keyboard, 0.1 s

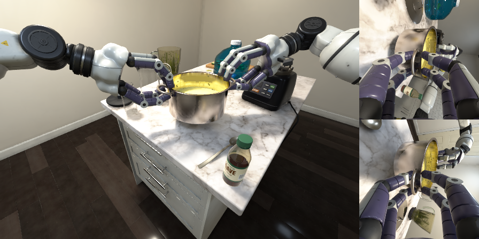R 196 224 602, -87 46 -16, -45 -89 -9, 17, tips 28 -23 235, 29 19 234, -29 19 233, -29 -23 235. L -54 225 525, 83 44 34, 41 -90 17, 16, tips 30 17 232, 29 -24 233, -29 -25 233, -29 18 231. Camera 415, 0 58 81, 100 0 0

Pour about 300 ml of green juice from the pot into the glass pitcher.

R> a9 r15 x15 L> a10 r15 w1 x15
